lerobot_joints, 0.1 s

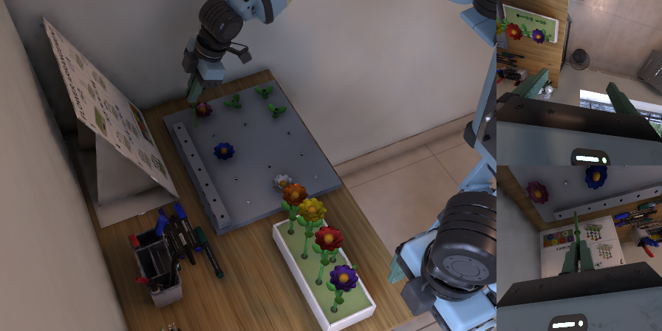R joints 92 63 -97 75 84 -53 15, 568 -504 207, 39 -1 -92, 1 100 -1, 6. L joints 119 35 -90 83 -75 103 -130, 500 208 466, 0 0 -100, 0 100 0, 110. Torso joints 509. Base. Camera 812 362 1178, -24 -53 -81, -91 41 -1
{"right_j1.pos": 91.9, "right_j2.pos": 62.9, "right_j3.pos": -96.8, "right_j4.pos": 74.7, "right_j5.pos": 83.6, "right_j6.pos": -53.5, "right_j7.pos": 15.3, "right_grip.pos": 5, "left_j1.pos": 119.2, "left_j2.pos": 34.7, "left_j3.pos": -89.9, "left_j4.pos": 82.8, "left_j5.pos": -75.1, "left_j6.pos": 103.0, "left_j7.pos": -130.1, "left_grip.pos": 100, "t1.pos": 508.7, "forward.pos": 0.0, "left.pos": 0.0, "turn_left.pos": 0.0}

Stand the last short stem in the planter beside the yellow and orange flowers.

{"right_j1.pos": 92.5, "right_j2.pos": 65.4, "right_j3.pos": -97.0, "right_j4.pos": 87.4, "right_j5.pos": 76.8, "right_j6.pos": -55.5, "right_j7.pos": 27.3, "right_grip.pos": 0, "left_j1.pos": 119.2, "left_j2.pos": 34.7, "left_j3.pos": -89.9, "left_j4.pos": 82.7, "left_j5.pos": -75.2, "left_j6.pos": 102.9, "left_j7.pos": -130.1, "left_grip.pos": 100, "t1.pos": 508.7, "forward.pos": -0.2, "left.pos": -0.2, "turn_left.pos": 0.0}
